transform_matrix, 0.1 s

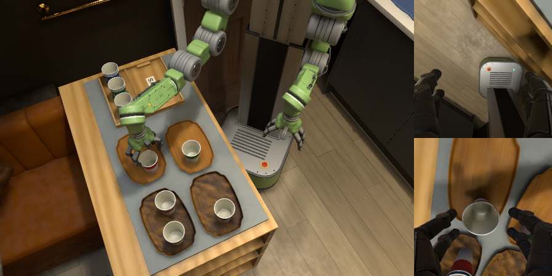R 631 -265 916, -1 -1 -100, -93 36 1, 81, tips 18 -48 147, 18 48 147, -18 49 147, -18 -48 147. L 337 194 896, 0 0 -100, 0 -100 0, 126, tips 18 74 147, 18 -74 147, -18 -74 147, -18 74 147. Base. Camera 1089 238 2048, -46 -24 -85, -42 91 -2
right matrix: -0.358 -0.934 -0.012 0.631 -0.934 0.358 -0.005 -0.265 0.010 0.010 -1.000 0.916; gripper: 0.081; thumb: 0.018 -0.048 0.147; index: 0.018 0.048 0.147; middle: -0.018 0.049 0.147; ring: -0.018 -0.048 0.147
left matrix: 1.000 0.001 0.000 0.337 0.001 -1.000 -0.001 0.194 0.000 0.001 -1.000 0.896; gripper: 0.126; thumb: 0.018 0.074 0.147; index: 0.018 -0.074 0.147; middle: -0.018 -0.074 0.147; ring: -0.018 0.074 0.147
base: 0.000 0.000 0.000

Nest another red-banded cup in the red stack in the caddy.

right matrix: -0.358 -0.934 -0.004 0.637 -0.934 0.358 -0.002 -0.258 0.003 0.003 -1.000 0.916; thumb: 0.018 -0.049 0.147; middle: -0.018 0.048 0.147
left matrix: 1.000 0.001 0.001 0.337 0.001 -1.000 -0.002 0.193 0.001 0.002 -1.000 0.896
